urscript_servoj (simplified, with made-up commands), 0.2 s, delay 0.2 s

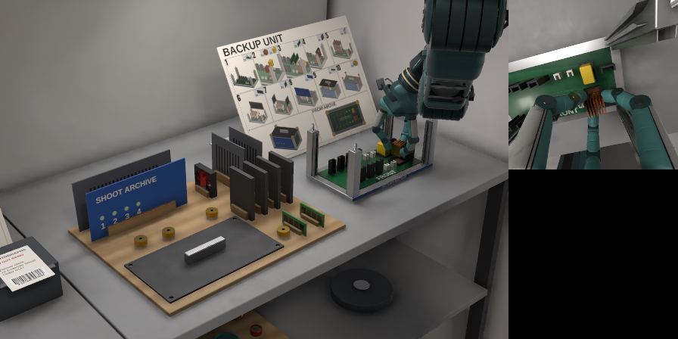R joints 81 43 53 41 -96 86, 239 -510 56, 3 -6 -100, -96 -28 -1, 28, tips 0 -20 151, 19 11 151, -21 12 151. Torso joints 686. Base. Camera -21 1080 816, 32 -83 -46, -93 -36 -1
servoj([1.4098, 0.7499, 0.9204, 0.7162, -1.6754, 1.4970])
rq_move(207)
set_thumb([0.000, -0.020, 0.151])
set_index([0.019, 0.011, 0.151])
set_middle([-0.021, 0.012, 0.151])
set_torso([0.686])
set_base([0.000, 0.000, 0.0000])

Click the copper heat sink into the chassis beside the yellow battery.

servoj([1.4112, 0.7452, 0.9163, 0.7209, -1.6671, 1.4899])
rq_move(233)
set_thumb([0.000, 0.003, 0.139])
set_index([-0.007, -0.009, 0.133])
set_middle([0.006, -0.009, 0.132])
